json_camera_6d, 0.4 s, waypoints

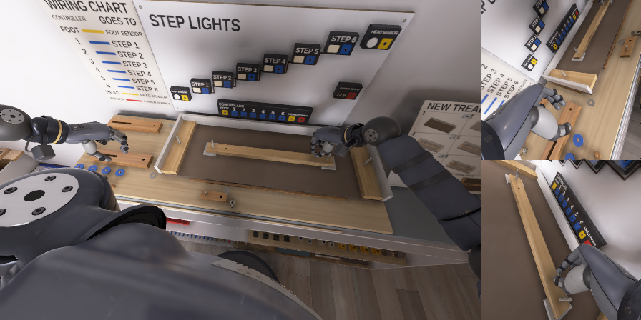R 271 -27 637, 0 56 83, -53 -70 47, 0, tips 15 37 124, 16 55 126, 6 45 65, -10 42 58, -22 42 52. L -395 -21 559, 0 56 83, -68 61 -41, 35, tips 15 -22 124, 24 -72 125, 7 -72 125, -10 -40 66, -21 -39 59. Base. Head 26 56. Camera 1470, 0 -56 -83
{"right": {"position": [0.271, -0.027, 0.637], "rotation": [-0.846, 0.443, -0.298, -0.534, -0.702, 0.471], "gripper": 0.000, "thumb": [0.015, 0.037, 0.124], "index": [0.016, 0.055, 0.126], "middle": [0.006, 0.045, 0.065], "ring": [-0.010, 0.042, 0.058], "little": [-0.022, 0.042, 0.052]}, "left": {"position": [-0.395, -0.021, 0.559], "rotation": [0.729, 0.569, -0.381, -0.684, 0.606, -0.406], "gripper": 0.035, "thumb": [0.015, -0.022, 0.124], "index": [0.024, -0.072, 0.125], "middle": [0.007, -0.072, 0.125], "ring": [-0.010, -0.040, 0.066], "little": [-0.021, -0.039, 0.059]}, "base": [0.000, 0.000, 0.000], "head": [0.455, 0.977]}

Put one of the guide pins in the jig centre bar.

{"right": {"position": [0.270, -0.025, 0.639], "rotation": [-0.846, 0.442, -0.298, -0.533, -0.703, 0.471], "gripper": 0.000, "thumb": [0.016, 0.044, 0.122], "index": [0.017, 0.048, 0.123], "middle": [0.006, 0.044, 0.065], "ring": [-0.011, 0.042, 0.058], "little": [-0.022, 0.042, 0.052]}, "left": {"position": [-0.395, -0.021, 0.559], "rotation": [0.729, 0.569, -0.381, -0.684, 0.606, -0.406], "gripper": 0.035, "thumb": [0.015, -0.022, 0.124], "index": [0.024, -0.071, 0.125], "middle": [0.006, -0.071, 0.125], "ring": [-0.010, -0.040, 0.065], "little": [-0.021, -0.039, 0.059]}, "base": [0.000, 0.000, 0.000], "head": [0.452, 0.978]}
